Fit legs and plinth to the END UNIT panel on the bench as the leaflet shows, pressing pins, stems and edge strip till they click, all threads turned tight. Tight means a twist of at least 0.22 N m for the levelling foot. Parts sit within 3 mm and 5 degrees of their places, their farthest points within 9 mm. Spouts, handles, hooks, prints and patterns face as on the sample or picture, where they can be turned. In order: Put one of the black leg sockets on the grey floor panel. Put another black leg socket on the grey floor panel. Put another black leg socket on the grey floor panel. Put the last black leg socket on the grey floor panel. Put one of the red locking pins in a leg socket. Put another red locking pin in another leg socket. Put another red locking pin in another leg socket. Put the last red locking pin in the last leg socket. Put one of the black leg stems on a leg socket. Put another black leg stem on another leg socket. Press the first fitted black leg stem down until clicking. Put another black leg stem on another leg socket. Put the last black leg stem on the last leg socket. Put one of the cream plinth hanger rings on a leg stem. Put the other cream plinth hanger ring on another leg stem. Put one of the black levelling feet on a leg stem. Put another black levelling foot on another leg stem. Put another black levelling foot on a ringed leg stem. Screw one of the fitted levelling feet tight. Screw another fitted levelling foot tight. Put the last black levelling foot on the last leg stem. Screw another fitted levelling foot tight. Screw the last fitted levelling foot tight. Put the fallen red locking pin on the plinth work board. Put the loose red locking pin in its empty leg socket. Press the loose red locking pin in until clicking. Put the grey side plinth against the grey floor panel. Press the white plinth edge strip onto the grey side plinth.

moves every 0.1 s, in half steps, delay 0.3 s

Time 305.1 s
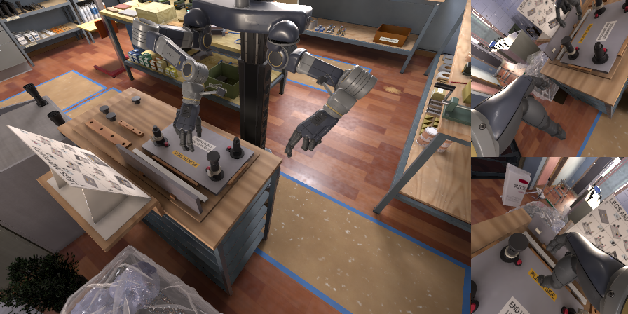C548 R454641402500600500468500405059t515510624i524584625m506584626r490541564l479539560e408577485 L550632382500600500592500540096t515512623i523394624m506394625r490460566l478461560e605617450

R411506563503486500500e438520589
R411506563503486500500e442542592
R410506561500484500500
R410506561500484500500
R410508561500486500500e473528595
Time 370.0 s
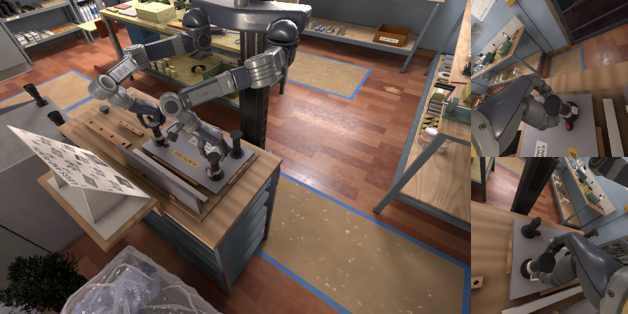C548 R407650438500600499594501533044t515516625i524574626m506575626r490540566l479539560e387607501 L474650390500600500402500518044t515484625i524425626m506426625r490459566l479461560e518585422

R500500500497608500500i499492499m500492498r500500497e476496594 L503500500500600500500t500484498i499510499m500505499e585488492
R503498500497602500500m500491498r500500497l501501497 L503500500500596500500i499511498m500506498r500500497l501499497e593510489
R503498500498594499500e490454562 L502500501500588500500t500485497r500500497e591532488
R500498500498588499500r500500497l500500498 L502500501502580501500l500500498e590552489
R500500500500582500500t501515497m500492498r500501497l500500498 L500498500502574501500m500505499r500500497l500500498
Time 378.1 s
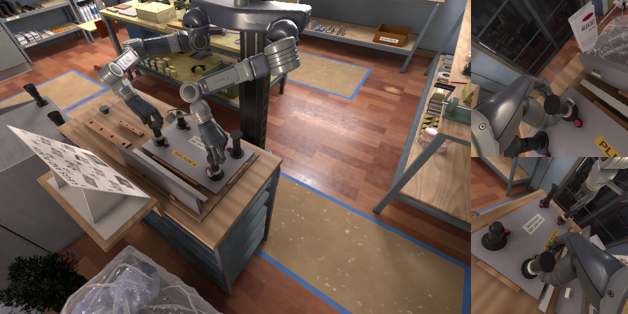C548 R407651438500600500588500453041t515518624i524575625m506575625r490542556l478542551e378609523 L474651389500600500440500580041t515482624i524425625m506427625r490458556l478459551e532576422

hold
R502498501500500500500
L502498501
hold
R502498501500504500500 L503498503500504500500
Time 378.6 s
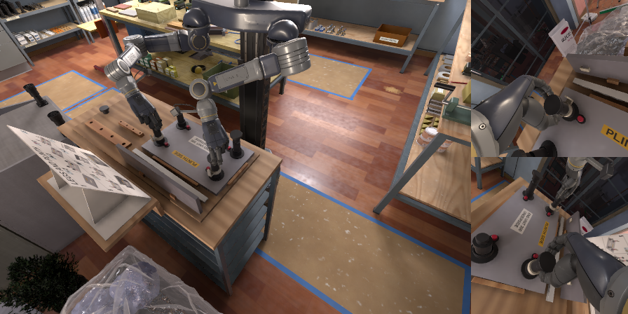C548 R407651438500600500572500431041t515518624i524574625m506574625r490542556l478542551e376607530 L474651389500600500464501593041t515482624i524425625m506427625r490458556l478459551e540576421

R502498501500530500500 L503500500500526500500e526514493
R502498501499552502500 L503498500502542501500e547524490
R504498501497538500500 L503498503502532501500
R504498501498514499500
hold
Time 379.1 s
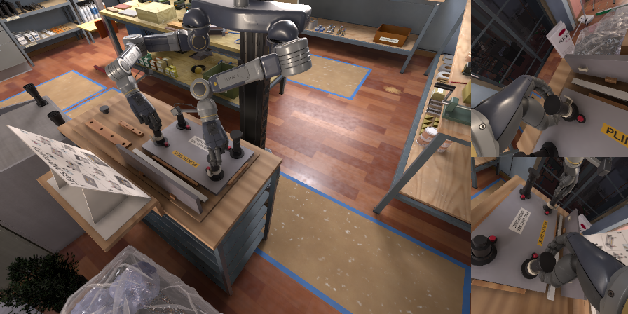C548 R407651438500600500565500424041t515518624i524574625m506575625r490542556l478542551e376606532 L474651389501600500472501596040t515482624i524425625m506427625r490458556l478459551e542577421

hold
hold
hold
R502498501500530500500 L503500503500530500500e531516497
R502498501500556500500 L502500501500554500500e558530496
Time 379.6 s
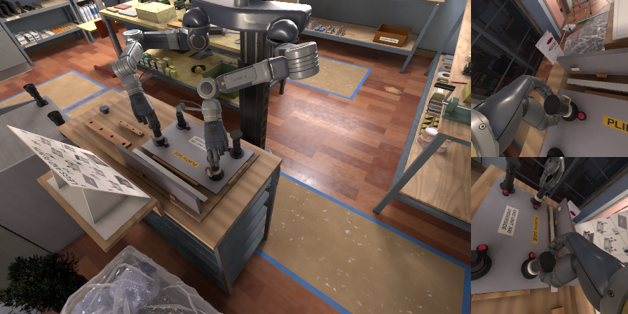C548 R407651438500600500551500414041t515518624i524574625m506574625r490542556l478542551e376604535 L474651389500600500486500599041t515482624i524425625m506427625r490458556l478459551e547579420

R504498501499540502500 L504498501500538500500
hold
L500498500499502502500
hold
hold
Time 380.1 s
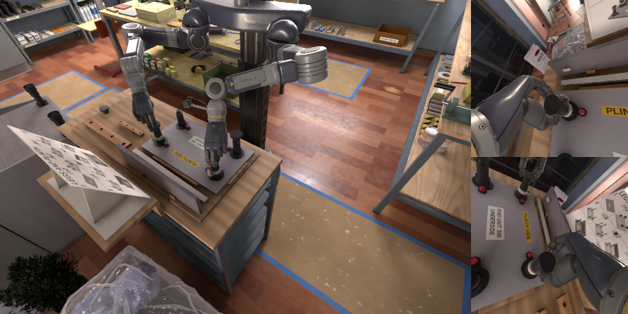C548 R407651438499600500527500404041t515518624i524574625m506574625r490542556l478542551e376597537 L475651389501600500511500599041t515482624i524425625m506427625r490458556l478459551e555582420

R503498503500524500500 L503500503500530500500
R502498501500544500500e505454497 L502500501500554500500e554540501
R503496500497532500500 L504500501502540501500t502481496m500508498r500499499
hold
R499498502500502500500 L499498502500502500500
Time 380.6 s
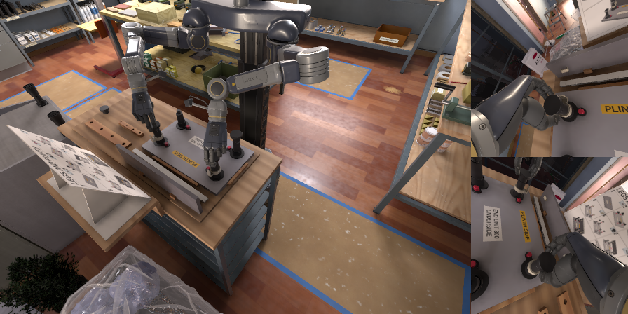C548 R407651438500600500520500402041t515518624i524574625m506574625r490542556l478542551e376595537 L474651389500600499521501598040t515482624i524425625m506427625r490458556l478459551e558583420

hold
hold
hold
R502498501
hold
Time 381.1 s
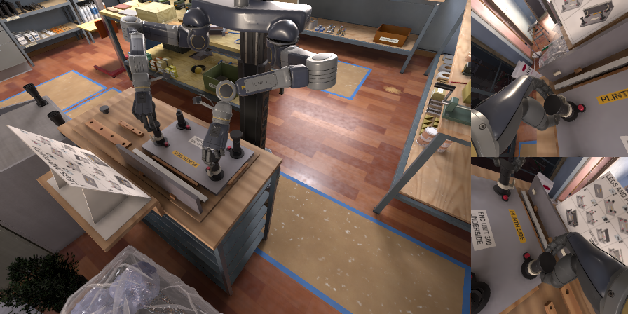C548 R407651438500600500506500400041t514518624i524574625m506575625r490542556l478542551e377591537 L474651389500600500538500593041t515482624i524425625m506427625r490457556l478459551e563587420

R499498502
hold
hold
Rt505519496i498490498m500490498r500501500
R502498501500510500500e499504494 L502500501500514500500
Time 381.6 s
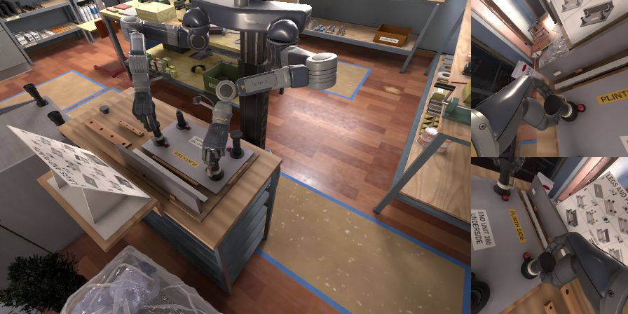C548 R407651438500600500506500400041t514518624i524574625m506575625r490542556l478542551e377591537 L474651389500600500537500593041t515482624i524425625m507427625r490457556l478459551e563587420

R502498501500528500500e498508493 L502500501500540500500
R502498501500530500500 L502498501500542500500
R502498501499516502500 L502498501500522500500
hold
R502498501498502499500t506520496
hold
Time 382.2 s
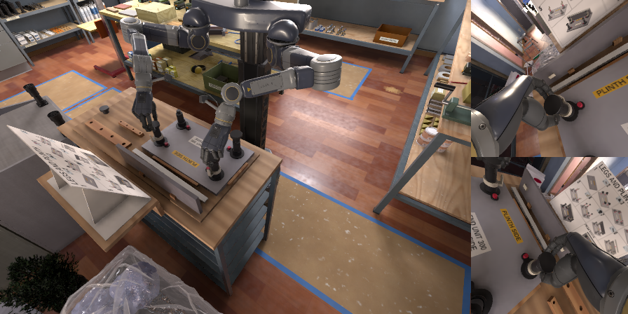C548 R407651438500600500492500400041t514518624i524574625m507574625r490543556l478542551e377591536 L474651389500600500556500583041t516482624i524425625m507427625r490457556l478459551e567589421

hold
R502498501500520500500e502502486 L503500503500528500500
R502498501500536500500e500514479 L502500501500550500500
R502498501499526502500 L502500501499536502500
R500498500499510502500t508520496 L502498501499514502500
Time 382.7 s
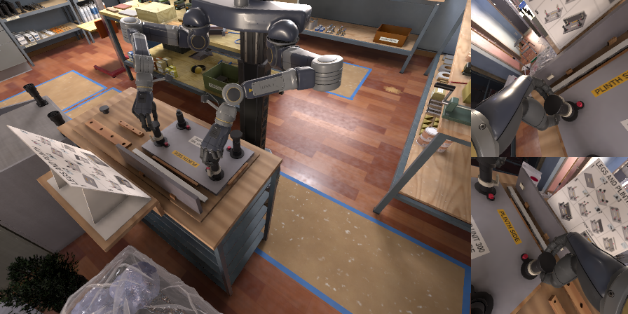C548 R407651438500600500490500401041t514518624i524574625m507574625r490543556l478542551e377591536 L474651389500600500558500581041t516482624i524425625m507427625r490457556l478459551e568590421

hold
R499498502500502500500
hold
hold
R500498503500520500500 L500500503501528498500
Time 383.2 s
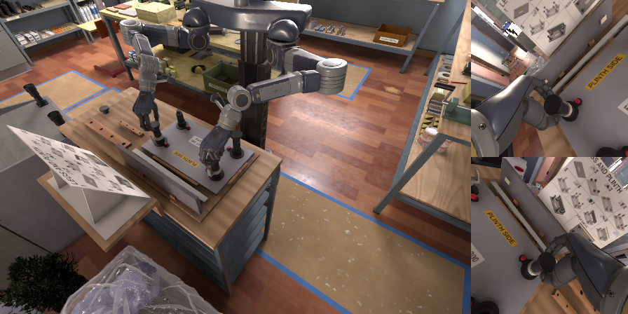C548 R407651438500600500473499404041t514518624i524574625m507574625r490543556l478542551e377593534 L474651389500600499576501564041t516482624i524425625m507427625r490457556l478459551e572593422

R500498503500536500500 L500500503501552498500
R502498501499526502500 L502500501502538501500t500481496
Rt511520496i497490498
R500498503500504500500
Lt497481496
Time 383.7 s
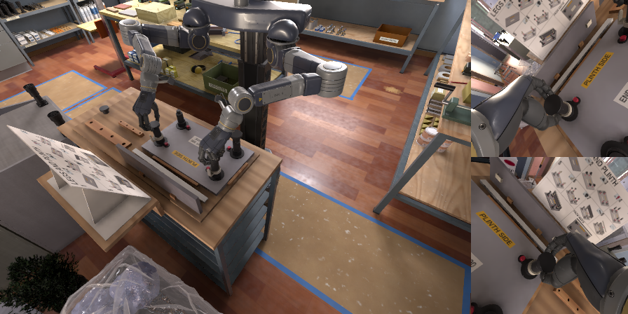C548 R407651438500600500461500408041t512518624i524574625m507574625r490543556l478542551e377592531 L474651389500600500587500549041t517482624i524425625m506427625r490457556l478459551e573597422

Rt513520496m499490497
hold
R499498502
hold
hold
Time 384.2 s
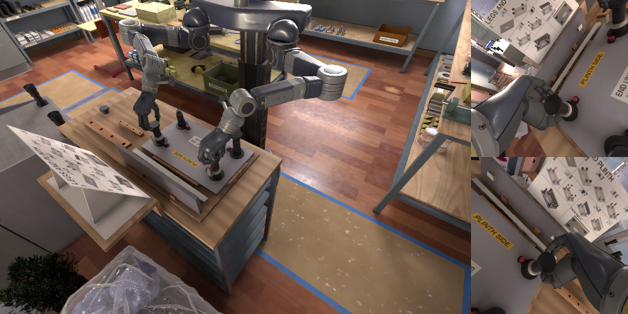C548 R407651438500600500458500409041t512518624i524573625m507574625r490543556l478542551e377592530 L474651389500600500590500544040t516482624i523425625m506427625r490457556l478459551e573599422

R497498503500510500500 L500500503500518500500
R497498503500516500500 L500500503500532500500
L500498503500524500500
hold
hold
Lt496481496
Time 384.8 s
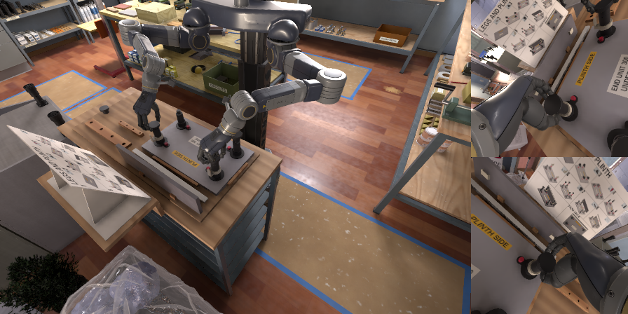C548 R406651438500600500453500412041t514518624i524574625m506573625r490543556l478542551e377592529 L474651389500600500595500532040t517482624i523425625m506427625r490457556l478459551e573602422

hold
hold
R504500501
hold
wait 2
R503500500500512500500 L500500503500516500500
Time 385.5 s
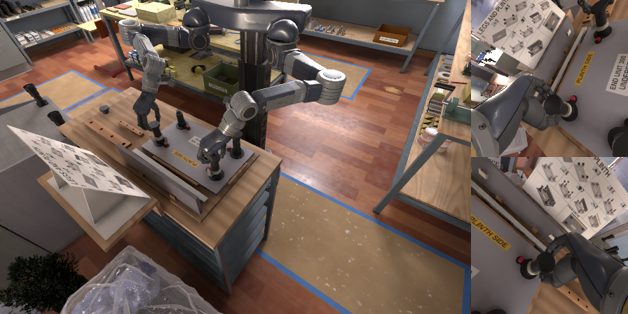C548 R406651438500600500453500412041t514518624i523574625m506573625r490543556l478542551e377591529 L474651389500600500595500530040t516482624i523425625m506427625r490457556l478459551e573602422

R503500500500522500500 L500500503500528500500
L500500503500522500500
hold
R502500501498504499500 Lt495481496i500511499
L502500501500502500500
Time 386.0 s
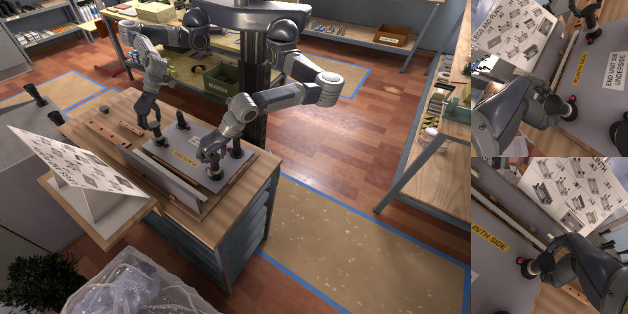C548 R407651438500600500446500416040t513518624i523573625m506573625r490543556l478542551e378591527 L474651389500600500598500519040t516482624i523425625m506428625r490457556l478459551e572605421

hold
hold
R502500501500510500500 L503500503500518500500e488506495
R502500501500516500500 L503500503500534500500
R503500500499512502500 L500500503500526500500
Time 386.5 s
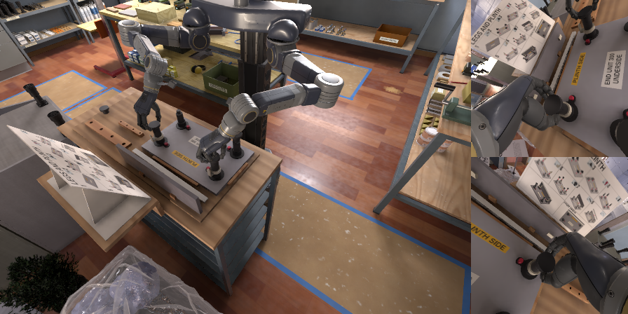C548 R407651438500600500445500416040t513518624i523574625m506573625r490543556l478542551e378591527 L474651389500600500598500517040t516482624i524425626m506427625r490457556l478459551e571605421

Rm499493498 L500500503
R503500500500504500500 Lt491481496m501506499
hold
Rt510515498i498492499m500495499 Lt493486497i500508498m501505499
R503500500500500500500t503505500i499497500m500499500 L502500501500500500500t497495499i500503499m500502499
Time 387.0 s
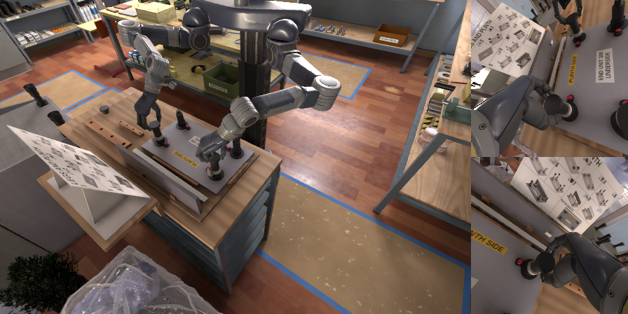C548 R407651438499600500440499420040t512518624i523574625m506572625r490543556l478542551e378591525 L474651389500600500600500503040t519482624i524425626m505428625r490457556l478459551e569607420

R502500501500498500500t500499500i500501500m500501500 L502500501500498500500t500501500i500499500m500499500
R502500501500498500500t501498500i500502500m500502500 Lt500502500i500498500m500498500
Rt501497500i500503500m500503500 Lt500503500i500497500m500497500
Rt501496500i500504500m500504500 Lt500504500i500496500m500496500
Rt502495500i500506500m501509500r500498503l500499504 L500498503500500500500t498506500i500494500m501492500r500500503l500500503
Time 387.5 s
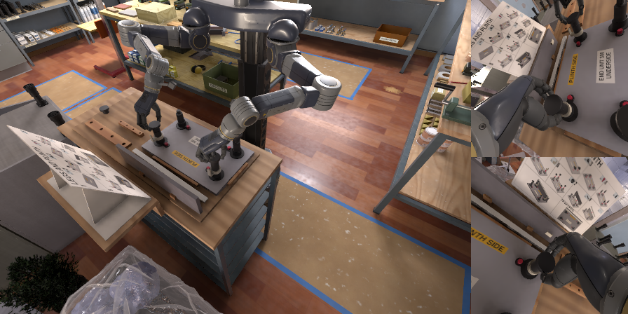C548 R407651438500600500441500419043t511516624i523575625m505573625r490543556l478542551e378591525 L474651389500600500600500504043t519484624i524424626m505427625r490457556l478459551e570607420

Rm501507500r500499503l500499503 Lt497503500r500501504l500501503
Rt502499500r500498507l501498505 Li500498500r500502507l501502506
Rr500500504l500500503 Lt498500500r500501504l500501504
Rr500500504l500500503 Lr500499503l500500503
Rt501500500r500500502l500500502 Lr500500502l500500502
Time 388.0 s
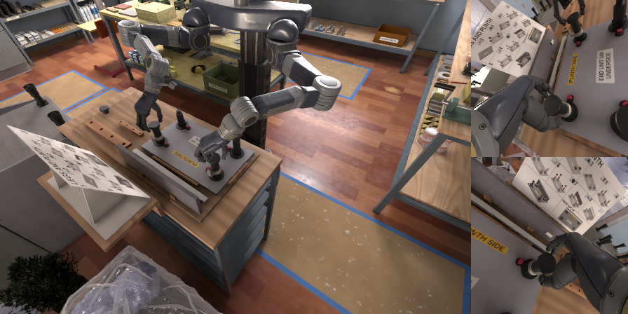C548 R407651438500600500441500419056t514511624i523582625m506582625r490542559l478540554e378591525 L474651389500600500600500504056t517489625i524417626m506418625r490458559l478459554e570607420

Rr500500502 Lr500500502
Rl501500501
R499500502r500499501l501500501 Lr500501501l501500501
Rr500499501 Lr500501501
Rr500499501l500499501
Lr500500501
hold
R502498501500480500500 L502492501
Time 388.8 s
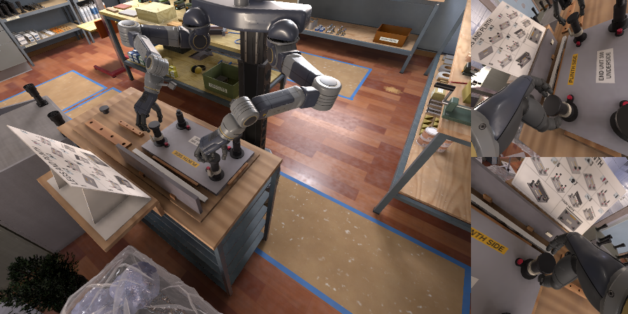C548 R406651438500600500441500419056t515511624i523582625m506582625r490540566l479539559e378591525 L474651389500600500600500504057t515489625i524418626m506418625r490460565l479460559e570607420

R503498503500442500500e491512545 L502480501
R502500504500420500500e492506556 L502472504500498500500t500501500i500499500m500498500
R500498503498418499500 L502474507500494500500e501480498
R502494501498430499500 L505478509500490500500
R500484500497458500500e498512512 L508484512500482500500
R500474503t500498500i500502500m500502500e501494506 L513488516500474500500
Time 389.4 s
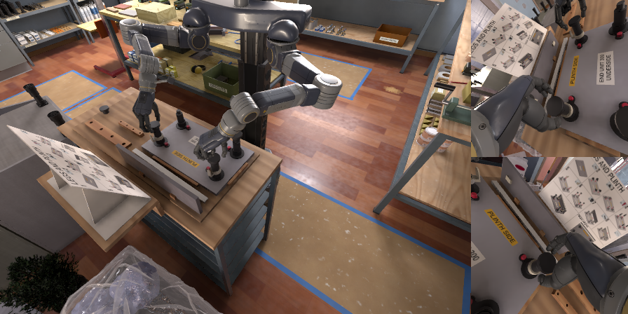C548 R407651438499600501481501402056t515511624i523582625m506582625r490540566l478539559e377592533 L474647389500600500600500505058t515490625i524417626m506417625r490459566l479460559e570606420

R494466508e501490508 L514490517500474500500
R484466516t500499500e501492514 L513492516500476500500
R464472527e501494530 L510492516500472500500
R447480539 L510492516500466500500
R432494550 L510490516500462500500
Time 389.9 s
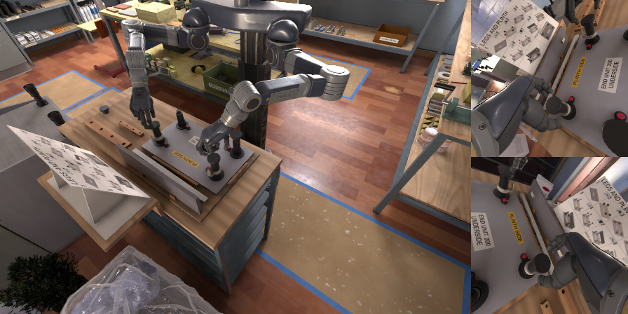C548 R406645439500600499507499400059t515510624i523584625m506584625r490540566l478539559e376594539 L476643392500600500597500525059t515490625i524417626m506416625r490459566l479460559e575599423

R424506557 L512490517500462500500e506476508
R420516558e508528559 L513490519500464500500e506502502
R420520558e510528553 L513490519500462500500e500514497
R421524557e510532547 L514490517500462500500e494500498
R421524557e511534540 L514492517500462500500e491504495
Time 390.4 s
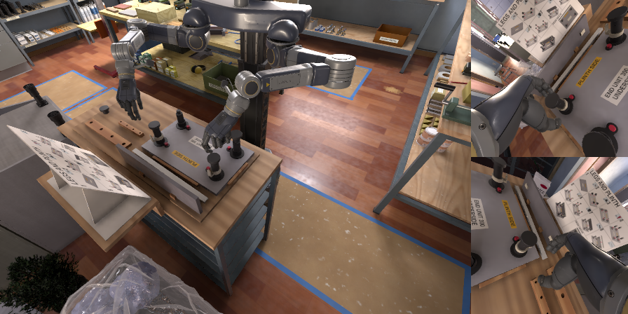C548 R388643451500600499507499400059t515510624i523584625m506584625r490540566l478539559e377597553 L479641397500600500584500555059t515490625i524417626m506416625r490459566l479460559e579591426

R421524557e511530533 L513492519500462500500e488506493
R421524557e511528527 L515496520500462500500
R421524557e509526520 L515496520500464500500e482494493
R420524558e508524515 L516496521500464500500e478510489
R421524557502500501500e505520509 L516498521500462500500e475506487
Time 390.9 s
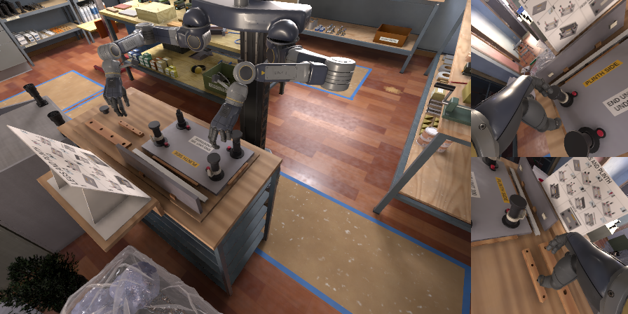C548 R366650466500600499507499400059t515510624i523584625m506584625r490540566l478539559e380606566 L483639401500600500559500581059t515490625i524417626m506416625r490459566l479460559e578593425

R424524557e503518503 L515500520501462498500
R423524558e501516498 L517502520501462498500
R421522557e498512490 L518504523500462500500
R421522557e494512482 L516504521500464500500
R423524555e491510474 L517504520500464500500
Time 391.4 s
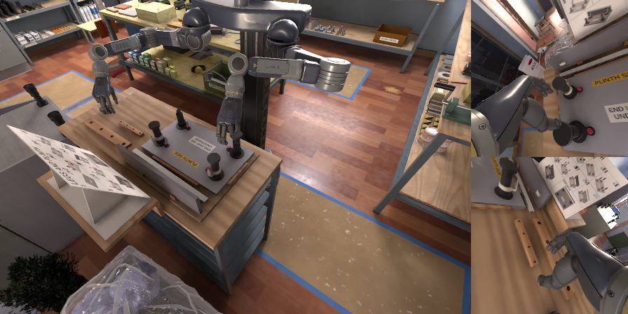C548 R344657482500600500507500400059t515510624i523584625m506584625r490540566l478539559e382612571 L487639406500600500527500596059t515490625i524417626m506416625r490459566l479460559e573592423

R428522552e487502468 L516504518500462500500
R435518547e487496463 L514504517500462500500e465482495
R451512537 L514504517501462498500e467482493
R468508526 L514504517501464498500e470488493
R480504517 L514506517500464500500e473484495
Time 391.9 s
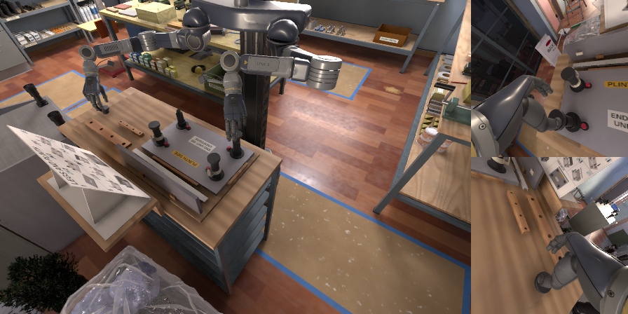C548 R322664497500600500507500400059t515510624i523584625m506584625r490540566l478539559e381615566 L490640412500600499491501600059t515490625i524417626m506416625r490459566l479460559e565589420

R488502511 L514506514500466500500e471488497
R496500505 L511502512500474500500e480488499
R500498503 L509502511500482500500e486486501
R500498503 L508502506500490500500e492492501
L505500504500494500500e496498499
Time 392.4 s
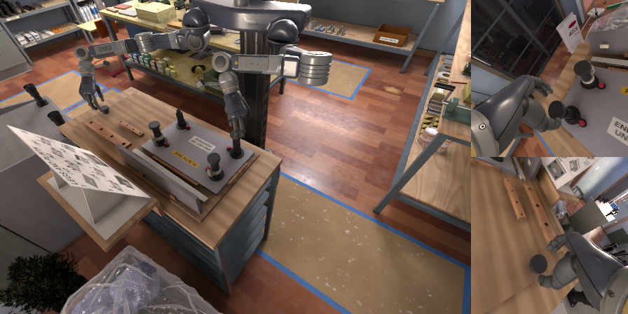C548 R314666502500600500507500400059t515510624i523584625m506584625r490540566l478539559e379614560 L494641416500600500459500591059t515490625i524417626m506416625r490459566l479460559e557585419

hold
hold
L504500501
hold
hold
hold
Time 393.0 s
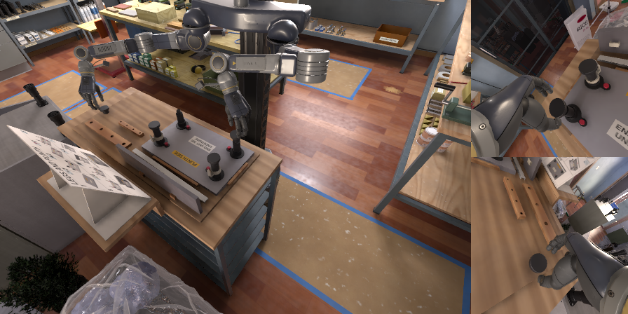C548 R314666502500600500507500400059t515510624i523584625m506584625r490540566l478539559e379614559 L494642417500600500452501588059t515490625i524417626m506416625r490459566l479460559e555583420

hold
R504498501 L502500501502498501500
R506496499
L502498501500500500500
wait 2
R504500501
R507506501 L504500501
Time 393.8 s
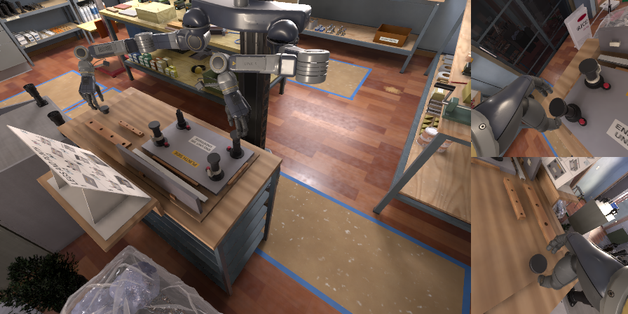C548 R314666502500600500507500400059t515510624i523584625m506584625r490540566l478539559e379614560 L494642417500600500451500587059t515490625i524417626m506416625r490459566l479460559e555583420

R510514501
R512520502
R510526503
R507524501
R506516499
R503506500
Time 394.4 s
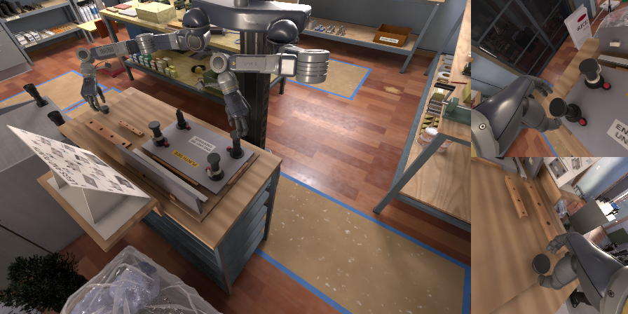C548 R315669502500600500507500400059t515510624i523584625m506584625r490540566l478539559e379616561 L494642417500600500451500587059t515490625i524417626m506416625r490459566l479460559e555583420

R502500501500500500500
hold
R503498500t500505500i500496500m500496500
Rt500506500i500495500m500495500
Ri500495500m500495500
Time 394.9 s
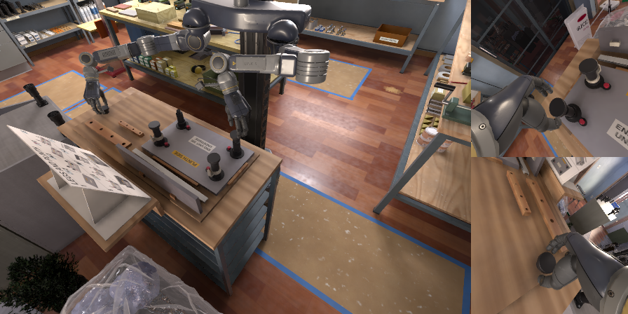C548 R316673502500600500507500400059t515510624i523584625m506584625r490540566l478539559e380619561 L494642417500600500451500587059t515490625i524417626m506416625r490459566l479460559e555583420

Rt500504500i500495500m500495500
Rt500504500i500495500m500495500
Ri500495500m500495500
Rt500499500i500498500m500495500
Rt500503500m500499500
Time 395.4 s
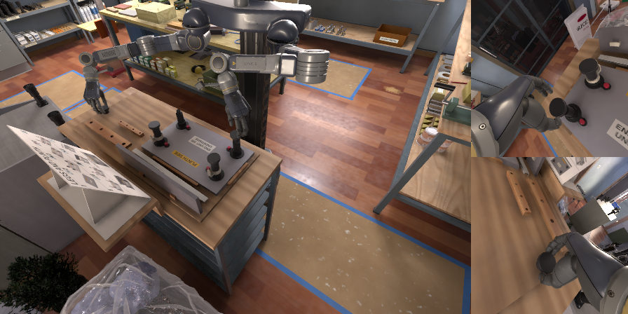C548 R316674502500600500507500400047t515516624i523578625m506578625r490540566l478539559e380619561 L494642417500600500451500587059t515490625i524417626m506416625r490459566l479460559e555583420

Rt501510499i500497499m500498499r500500498l501501498
Rt501516498i500494499m500496499r500500497
Rr500500497l501500497
Rt501514498i499491499m500493499r500500497l500500498
Rm500492498r500500497l500500498
Rr500500497l500500498
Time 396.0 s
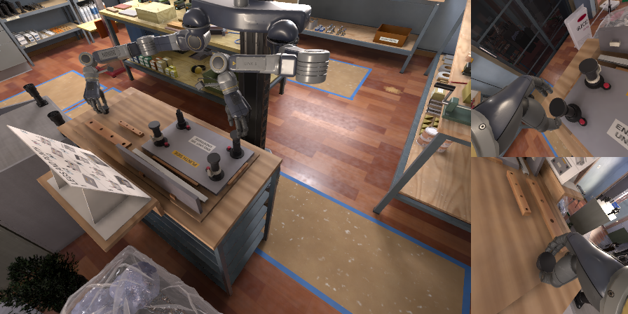C548 R316674502500600500507500400042t515518624i524575625m506575625r490540564l479540557e380619561 L494642417500600500451500587059t515490625i524417626m506416625r490459566l479460559e555583420

Rt501515497r500500497l501501498
R504496501
R504488501r500501497l500501498
R502480501
R502474501
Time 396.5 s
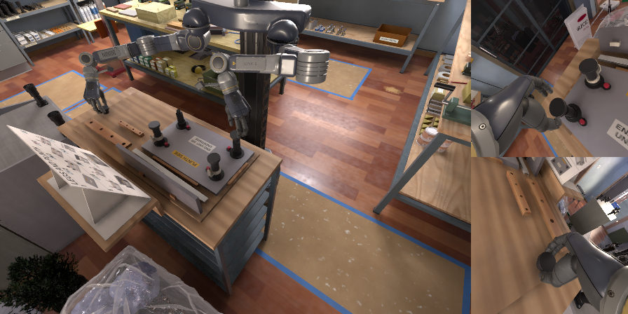C548 R316673502500600500507500400041t515518624i524574625m506574625r491540559l479540554e380619561 L494642417500600500451500587059t515490625i524417626m506416625r490459566l479460559e555583420

R504472501r499501499l500501499
R506470499
R507472501
R511476499500496500500r500502499l500500499
R518480497500490500500e497486500
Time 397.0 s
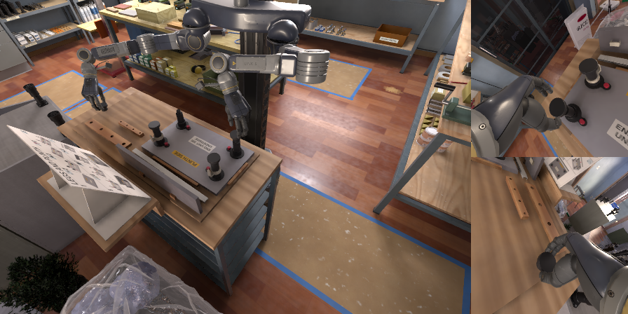C548 R316668502500600500507500400041t515518624i524574626m506574625r490541557l478541552e380617562 L494642417500600500451500587059t515490625i524417626m506416625r490459566l479460559e555583420

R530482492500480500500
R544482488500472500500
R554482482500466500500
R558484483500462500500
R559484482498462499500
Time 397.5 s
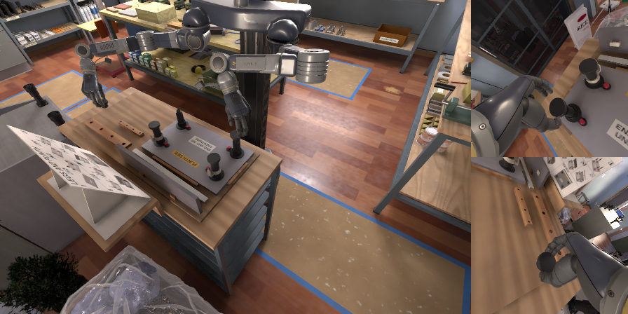C548 R321663501500600500518500402041t515518624i524574626m506574625r490543556l478542551e380614563 L494642417500600500451500587059t515490625i524417626m506416625r490459566l479460559e555583420

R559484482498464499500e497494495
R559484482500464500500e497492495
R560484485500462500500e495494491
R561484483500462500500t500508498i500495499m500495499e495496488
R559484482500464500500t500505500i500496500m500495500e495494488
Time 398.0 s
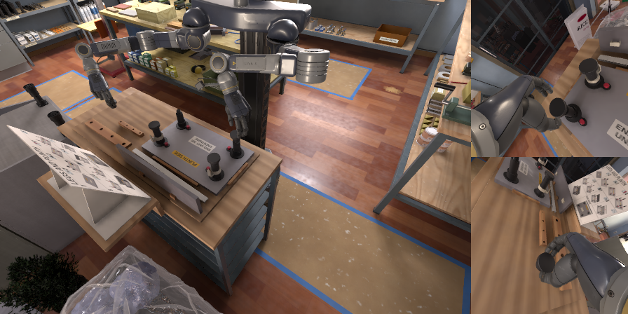C548 R336658496500600500551500414034t515523624i523572625m506572625r490543556l478542551e380613563 L494642417500600500451500587059t515490625i524417626m506416625r490459566l479460559e555583419

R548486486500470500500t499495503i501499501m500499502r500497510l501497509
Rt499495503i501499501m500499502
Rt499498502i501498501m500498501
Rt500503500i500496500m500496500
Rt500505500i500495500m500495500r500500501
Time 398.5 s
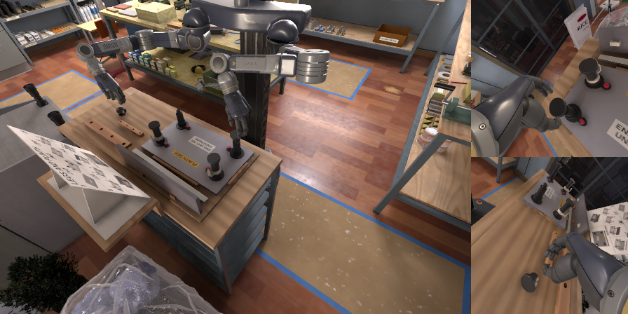C548 R350655491499600500575501434017t515532623i523564625m506565625r490541561l479539555e379612562 L495642417500600500451500587059t515490625i524417626m506416625r490459566l479460559e555583420

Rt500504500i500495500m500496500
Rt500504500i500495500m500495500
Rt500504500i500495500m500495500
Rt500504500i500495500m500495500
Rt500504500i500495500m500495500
